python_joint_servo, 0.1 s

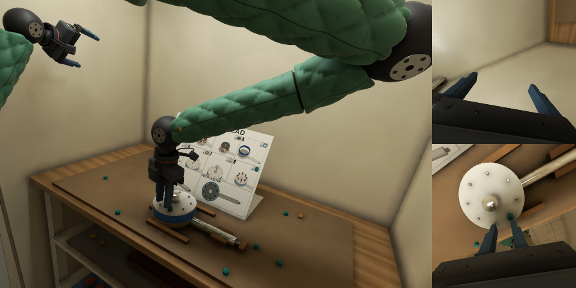R joints 56 83 -105 137 -132 63 112, 359 -397 94, 0 0 -100, -72 -69 0, 30. L joints 13 -5 -29 136 -11 -73 65, 663 -45 473, 93 -31 -22, 0 58 -82, 110. Torso joints 925. Base. Camera -244 -488 486, 95 -6 -32, -2 -99 12
right.servo_j([0.983, 1.441, -1.840, 2.389, -2.312, 1.091, 1.954])
right.gripper.move(0.030)
left.servo_j([0.231, -0.085, -0.506, 2.369, -0.188, -1.270, 1.131])
left.gripper.move(0.110)
torso.move(0.925)
base.move(0.000, 0.000, 0.000)

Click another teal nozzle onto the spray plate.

right.servo_j([0.975, 1.315, -1.832, 2.396, -2.342, 1.162, 1.999])
left.servo_j([0.233, -0.085, -0.505, 2.367, -0.186, -1.270, 1.131])
